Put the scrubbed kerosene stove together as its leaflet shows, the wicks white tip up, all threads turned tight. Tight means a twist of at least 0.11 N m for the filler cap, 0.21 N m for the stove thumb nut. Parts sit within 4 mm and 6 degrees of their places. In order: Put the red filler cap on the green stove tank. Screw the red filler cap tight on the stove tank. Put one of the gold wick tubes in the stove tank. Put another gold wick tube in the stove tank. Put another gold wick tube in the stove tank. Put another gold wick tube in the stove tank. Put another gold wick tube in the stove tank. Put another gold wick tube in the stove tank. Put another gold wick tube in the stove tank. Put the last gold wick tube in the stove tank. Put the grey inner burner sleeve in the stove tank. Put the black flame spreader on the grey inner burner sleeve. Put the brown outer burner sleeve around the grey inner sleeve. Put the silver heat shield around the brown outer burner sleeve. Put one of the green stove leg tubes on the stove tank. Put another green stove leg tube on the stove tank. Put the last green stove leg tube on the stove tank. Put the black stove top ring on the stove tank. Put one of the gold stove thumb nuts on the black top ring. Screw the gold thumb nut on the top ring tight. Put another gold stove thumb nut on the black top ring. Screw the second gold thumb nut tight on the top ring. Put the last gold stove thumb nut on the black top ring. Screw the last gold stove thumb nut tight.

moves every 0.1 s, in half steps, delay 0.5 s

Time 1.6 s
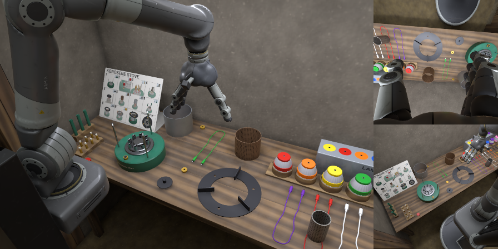C536 R501629447500600500412500548152t500408676i530590678m500590678r470590678e421528397

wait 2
R500498500e496508500
Re493518501
Re490526502
Re488530501
Re488534501
Re490534502
R500502500e492530503
Re495524502
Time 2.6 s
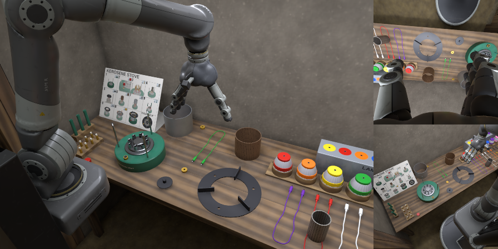C536 R501628447500600500412500548152t500408676i530590678m500590678r470590678e421530397

Re497518501
hold
hold
hold
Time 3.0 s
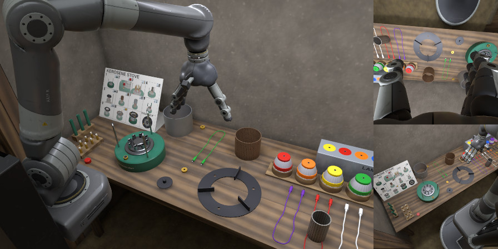C536 R501628446500600500412500548152t500408676i530590678m500590678r470590678e418537398

hold
hold
R477504511500496500500t500505500i500495500m500495500r500495500
R450508524500492500500t500512500i500488500m500488500r500488500
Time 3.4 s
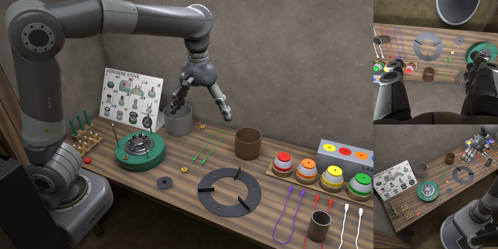C536 R501628447500600500412500548152t500408676i530590678m500590678r470590678e417541398

R426520535500486500500i500489500m500489500r500489500
R417532541500480500500t500510499i500490499m500490499r500490499
R414542542500476500500t500508499i500490499m500490499r500490499
R414544542500472500500t500507500i500489500m500489500r500489500
R414544542500472500500t500506500i500488500m500488500r500488500
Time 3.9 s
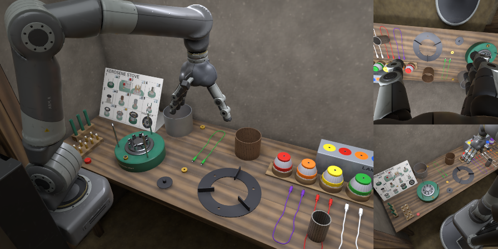C536 R499629447500600500412500547152t500409676i530589678m500589678r470589678e416540398

R417546541500474500500t500507500i500488500m500488500r500488500
R418548539501476503500t500508500i500488500m500488500r500488500
R417550541501476503500t500508499i500488500m500488500r500488500
R417550541502478501500t500509499i500488500m500488500r500488500
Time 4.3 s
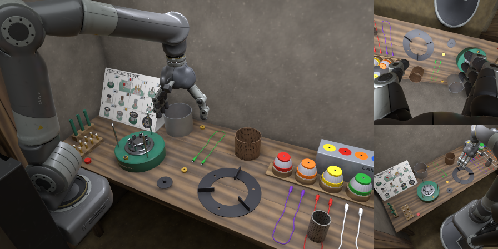C536 R484634454500600500407500537130t500421676i530575678m500575678r470575678e404539401

R418548539502478501500t500510500i500488500m500488500r500488500
R418548539502478501500t500510500i500488500m500488500r500488500
R419550540500480500500t500511500i500495500m500495500r500495500
R418552542500480500500t500511500i500495500m500495500r500495500
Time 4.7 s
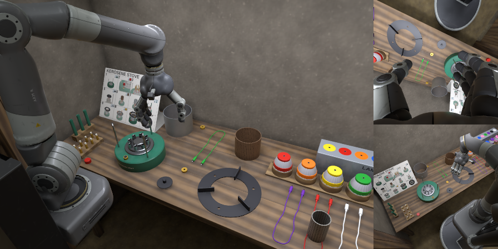C536 R466644464501600500401501517108t500429676i530560678m500560678r470560678e397538402

R419552540502480501500t500511500i500497500m500497500r500497500
R418552539502480501500t500512500i500497500m500497500r500497500e559508516
R418552539501480503500t500503500i500498500m500498500r500498500e575514524
R421552541501480503500t500510499i500493499m500493499r500493499
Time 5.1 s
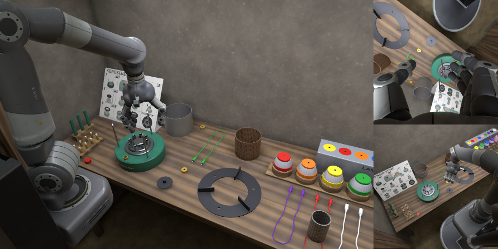C536 R445656473500600500400500497080t500440676i530544678m500544678r470544678e395538403

R421554541502478501500t500501500i500499500m500499500r500499500
R419554540502478501500t500509498i500496499m500496499r500496499
R419554540502480501500t500501500i500503500m500503500r500503500
R422556539502480501500
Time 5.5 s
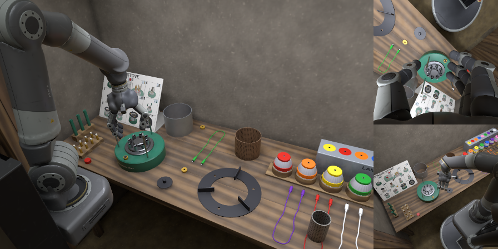C536 R429666481501600499401501484065t500451676i530540678m500540678r470540678e405539406

R420556538502478501500
R420556538502478501500
R421556536502478501500
R423558537502476501500
